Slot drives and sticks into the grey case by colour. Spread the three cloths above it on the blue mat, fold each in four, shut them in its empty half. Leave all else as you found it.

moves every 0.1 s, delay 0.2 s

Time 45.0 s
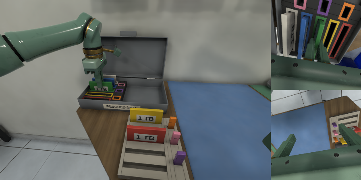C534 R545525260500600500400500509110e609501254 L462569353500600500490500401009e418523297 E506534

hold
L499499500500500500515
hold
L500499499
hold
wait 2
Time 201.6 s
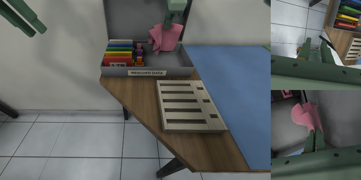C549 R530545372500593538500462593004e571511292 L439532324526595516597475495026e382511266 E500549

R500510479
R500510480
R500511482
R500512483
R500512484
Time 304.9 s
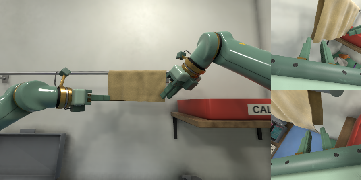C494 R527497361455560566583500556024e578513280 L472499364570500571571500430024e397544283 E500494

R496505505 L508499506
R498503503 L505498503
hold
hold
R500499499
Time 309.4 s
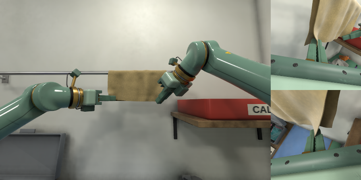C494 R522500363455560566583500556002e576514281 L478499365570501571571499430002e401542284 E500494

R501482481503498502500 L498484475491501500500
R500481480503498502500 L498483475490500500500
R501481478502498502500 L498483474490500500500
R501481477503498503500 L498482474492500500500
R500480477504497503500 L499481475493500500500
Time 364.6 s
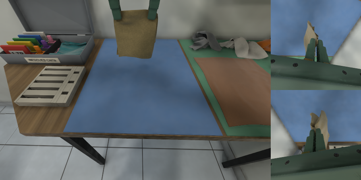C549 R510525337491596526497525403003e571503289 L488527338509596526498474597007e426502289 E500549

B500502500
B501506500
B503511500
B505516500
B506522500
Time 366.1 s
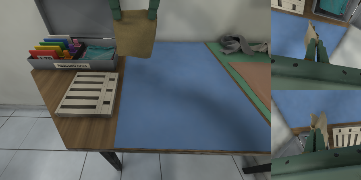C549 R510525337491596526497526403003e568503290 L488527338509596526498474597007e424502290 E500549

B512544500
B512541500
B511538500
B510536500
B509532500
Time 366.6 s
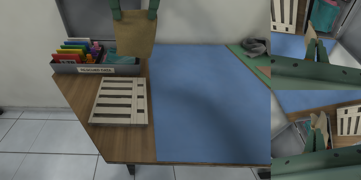C549 R510525337491596526497525403003e569503289 L488527338510596526498474597007e424502289 E500549

B507527500
B506523500
B505517500
B503511500
B501506500
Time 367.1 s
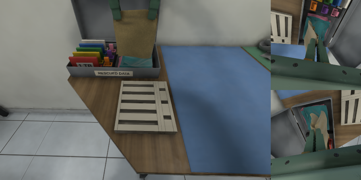C549 R510525337491596526497525403003e571503289 L488527338510596526498474597007e426502289 E500549

hold
hold
hold
hold
hold
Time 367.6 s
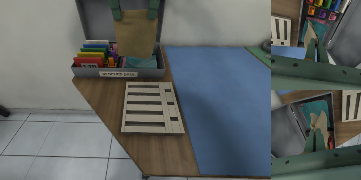C549 R510525337491596526497525403003e571503289 L488527338509596526498474597007e426502289 E500549

hold
hold
hold
hold
hold
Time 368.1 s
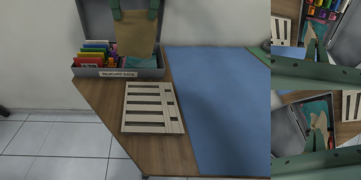C549 R510525337491596526497525403003e571503289 L488527338509596526498474597007e426502289 E500549

hold
hold
hold
hold
hold
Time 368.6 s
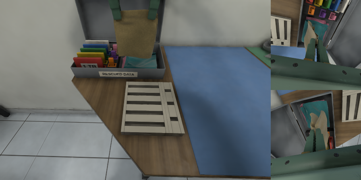C549 R510525337491596526497525403003e571503289 L488527338509596526498474597007e426502289 E500549

hold
hold
hold
hold
hold
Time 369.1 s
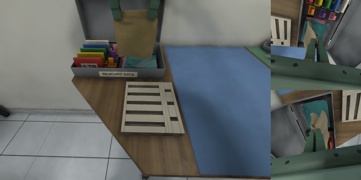C549 R510525337491596526497525403003e571503289 L488527338509596526498474597007e426502289 E500549

hold
R501498504501500500500 L501498504501500500500
R503497509 L503498509
R505497514502500500500 L505498514502500500500
R505497517503500500500 L505497517503500500500
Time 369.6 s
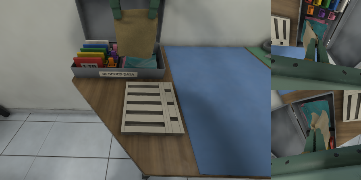C549 R511525340491596526497526403003e571503289 L488526340509596526498474596007e428502289 E500549

R505497518503500500500 L505497518503500500500
R504497518503501500500 L504497518503499500500
R504498518503501500500 L504498518503499500500
R504498517503500499500 L504498517503500500500
R503498517503500499500 L503498517503500500500
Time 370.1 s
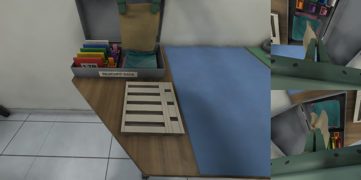C549 R513524350491595530497530405003e567503290 L491526350509595531497470595007e436502290 E500549

R502498517504500500500 L502498517503500500500
R501499516 L502498517503500500500
R502499516503501500500 L501499516503499500500
R501501516503501500500 L500501517503499500500
R500503517503500500500 L500503517503500500500
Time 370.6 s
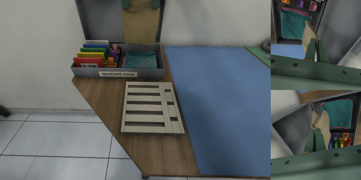C549 R514523360491593535497535406003e561503290 L492525360509593535497465594007e444503290 E500549

R500507517503500500500 L500507517503500500500
R500510516 L500510516
R500512511502500500500 L501512512502500500500
R500514506 L500513507
R500515502 L499514502
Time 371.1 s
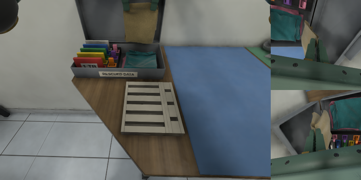C549 R514528368491592538496538408003e555507292 L492530369509592538497462592007e452506291 E500549

R500514498 L500514497
R500512491 L500512491
R500510484 L500511485
R500511482500500500500 L500510483
R500511483 L500511483
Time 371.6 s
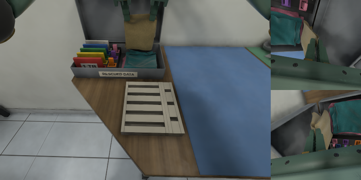C549 R514536366491591539496539408003e564512293 L492538366509592539497461592007e442511294 E500549

R500511485 L500511484500500500500
R500511485500500500500 L499511486
R500512485 L499512486
R500512486 L500512486500500500500
R500512486500500500500 L500512486
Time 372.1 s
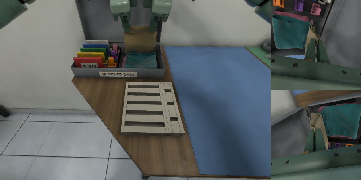C549 R515543358491591540496540408003e574516294 L492545358509591540497460592007e432514295 E500549

R500511486 L500512486
R500511487 L500512486
R500512486500500500500 L500512487
R500512486 L500512487
R500513487 L500512486500500501500
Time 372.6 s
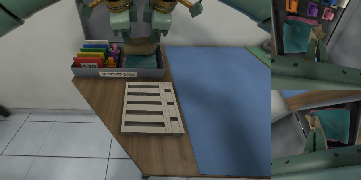C549 R515550350491591541496541409003e580520293 L492552351509591540496460591007e426519295 E500549

R499513487 L499512487
R500512487 L500513487
R500512487 L500513487
R500513487 L500513488
R500512488 L500512489
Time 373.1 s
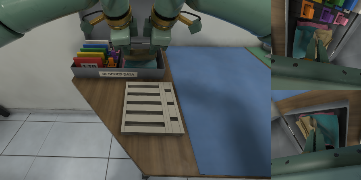C549 R515557344491591541496541409003e584524293 L492559344509591541497459591007e422522295 E500549

R500511490 L500511490
R500508492 L500508492
R500505494 L500506494
R500502497
hold
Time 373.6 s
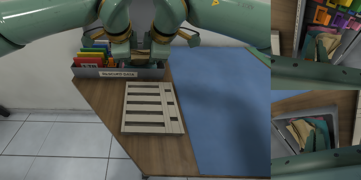C549 R515563339491591541496541409003e586528293 L492565339509591541497460591007e420526295 E500549

L500499499
hold
R500499499500500500515 L500499499500500500511
hold
hold
hold
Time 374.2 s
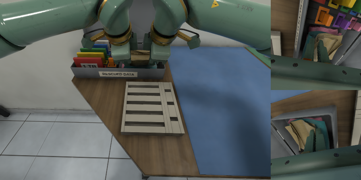C549 R515563339491591540496540409018e586528293 L492565339509591540497460592018e420526295 E500549

hold
R500498499 L500498499
R500496498 L500496498500500500503
R501492496 L499492496
R501488494 L499489494
R501483492 L498484492
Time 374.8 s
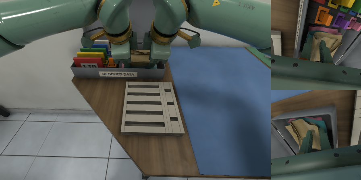C549 R515561338491591541496540409018e586527293 L492563338509591540497460592021e419525295 E500549

R502479491500500500503 L498479490
R504477492501498501500 L497477490501499499500
R505477494503496502500 L495477492502499499503
R509473494504495502500 L492474493503499499500
R512468493505494503504 L490468493505500499500
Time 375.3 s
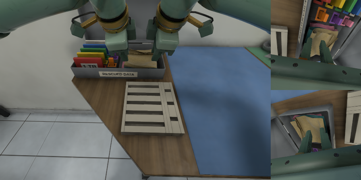C549 R516551334489590542498542409021e589521291 L490553334509590542495458591023e417519293 E500549

R515470491507492502500 L489465495505500499500
R516476492509491501500 L490466498504499500500
R518480492509491499500 L491468503504499501500
R520482491510491498503 L491468506505499502503
R521483490511491498500 L491468509505500503500
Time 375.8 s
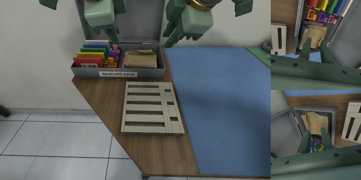C549 R525537330480583552510555417025e600518284 L485535333510586549494451587024e413509288 E500549

R522485490511490498500 L492469513505500503500
R523488490511490498500 L493470517504499502500
R524491489511491498500 L494472519504499502500
R521494490508493499500 L495478517504500502500
R514496493506495499500 L496485512504500501500
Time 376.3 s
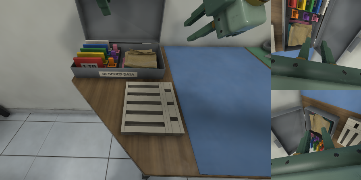C549 R537530325472571565526570434028e616521272 L481519342505583556496444583027e416500285 E500549

R506498496 L498492507
R502499498
R501500499500500500500
L500499499
hold
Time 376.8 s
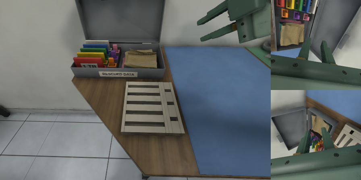C549 R541529323470568567530574439028e620523268 L480515345505581559497441581027e417499285 E500549

L500496505501500501500
L500493512503500501503
L500490518504500501500
L500488524505500502500
L500488527506500502500
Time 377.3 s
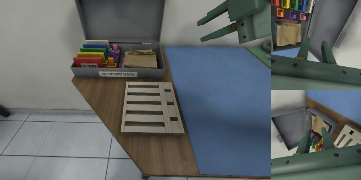C549 R541529323470568567530574439028e620523268 L480512351503579562497439579030e420498285 E500549

L500491528507500502500
L500494528506500501500
L501497529505500501500
L500498529506500501500
L500498529506500501500
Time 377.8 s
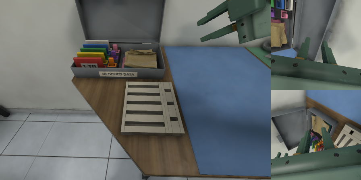C549 R541529323470568567530574439028e620523268 L480509367501573569500431573030e429499288 E500549

L500499523504500501500
L501499515
L500499508502500500500
hold
hold
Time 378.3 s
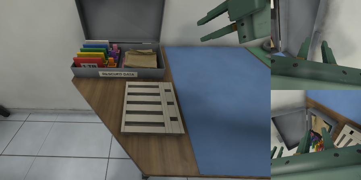C549 R541529323470568567530574439028e620523268 L480509377500569573501427569030e435501290 E500549

hold
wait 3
L500501501
L500503503
L501503503
L501503503
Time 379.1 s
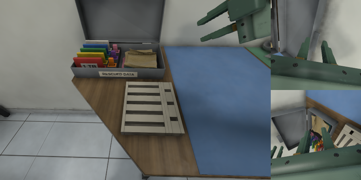C549 R541529323470568567530574439028e620523268 L480509378500568573500427568030e435502290 E500549

L500503502
L500503502
L500503503
L500503503
L500503503
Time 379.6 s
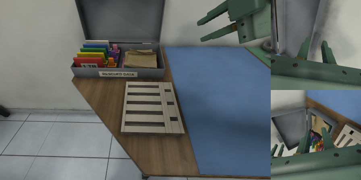C549 R541529323470568567530574439028e620523268 L480512380500568573500427568030e436503291 E500549

L500503503
L500503503
L500503503
L500503503
L500503503
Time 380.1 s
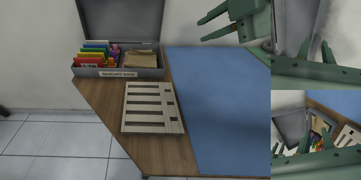C549 R541529323470568567530574439028e620523268 L480514382500568573501427568030e438505291 E500549

L500503503
L500503503
L500503503
L500502503
hold
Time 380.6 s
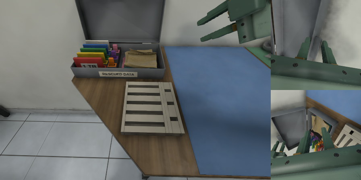C549 R541529323470568567530574439028e620523268 L480516385500568573501427568030e439506292 E500549

hold
hold
hold
hold
L500498494500499499497
L500498489
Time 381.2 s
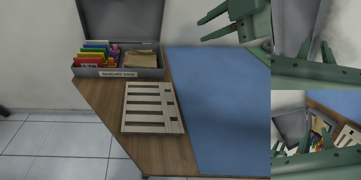C549 R541529323470568567530574439028e620523268 L480517385500568573501427568030e439507292 E500549

L500498484500500500497
L500499481500500500495
L500500480
L500500479499500499504
L500502480499500499506
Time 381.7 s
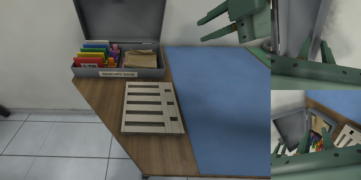C549 R541529323470568567530574439028e620523268 L480516377500567574500426567026e431505291 E500549

L501503481
L501504481
L501503485
hold
L500500498499500500500
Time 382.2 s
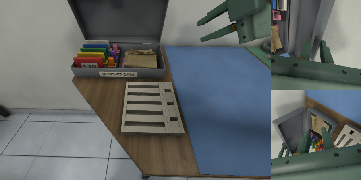C549 R541529323470568567530574439028e620523268 L480516367500568574499426568022e424504289 E500549

L500500499
hold
L500500498
L500501494
L500502489
L500503484500500501500
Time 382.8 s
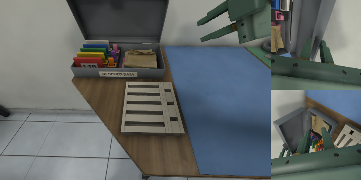C549 R541529323470568567530574439028e620523268 L480517366500568573499427568022e423504289 E500549

L500504482
L500505481
L500506481500500500496
L500506481
L500507481499500500496
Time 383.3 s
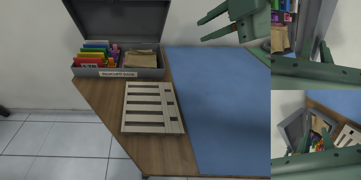C549 R541529323470568567530574439028e620523268 L480519357500568574500426568022e418503287 E500549

L500508482
L500509482500500500500
L500509483501500500500
L499510484
L499511485
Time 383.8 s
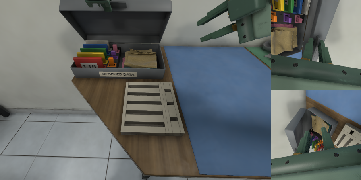C549 R541529323470568567530574439028e620523268 L481524347500567574500426567015e413504286 E500549

L500512485500500500500
L500512486501500500500
L500513486
L500514486501500500500
L500514487502500500500
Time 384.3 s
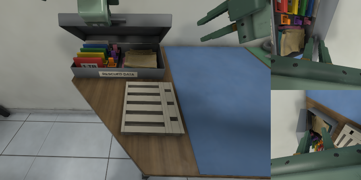C549 R541529323470568567530574439028e620523268 L480530339500566575500425566015e410506286 E500549

L500514488
L500515489501500501500
L500515489501500501500
L500515490501500500497
L500514491502500500500
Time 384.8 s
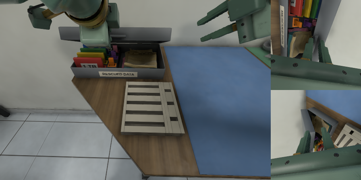C549 R541529323470568567530574439028e620523268 L480539333500564577500423564015e408509286 E500549

L500512493
L500509495501500500500
L500506496
hold
hold
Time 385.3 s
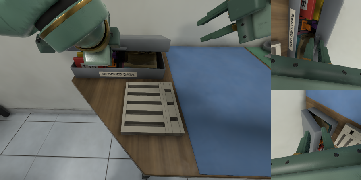C549 R541529323470568567530574439028e620523268 L480545329500562578500422562012e408511287 E500549

hold
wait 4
L501501498501500500500
L501505497
L500509496501500500500
L500510496
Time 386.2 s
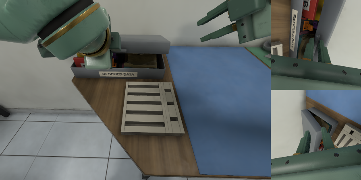C549 R541529323470568567530574439028e620523268 L481547328500562579500421562012e408511287 E500549

L500511496501499500500
L500511496502499500500
L500512496e501497500
L499512497501500500500e502493498
L500511498e502492498
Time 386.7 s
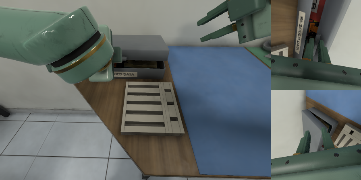C549 R541529323470568567530573439028e620523268 L481554326500560580500420560012e409512288 E500549

L500511497501500500500e502493499
L500509498501500500500e503496500
L500505499501500500500e503495499
L499501499e500497499
hold
